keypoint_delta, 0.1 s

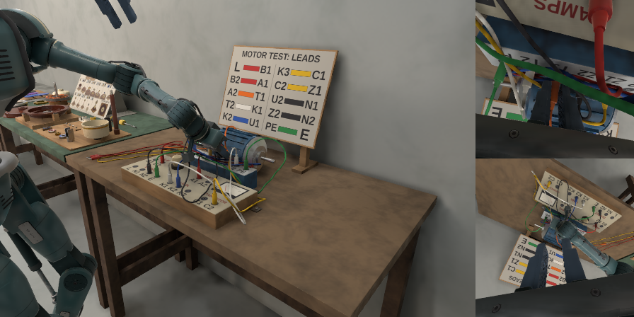R -203 -12 644, 31 87 38, -95 31 8, 20. L -44 362 949, 48 71 52, -74 1 67, 11. Base. Camera 456, 0 37 93, 100 0 0

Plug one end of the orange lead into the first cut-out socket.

L488500487508500492492500507 B500500500
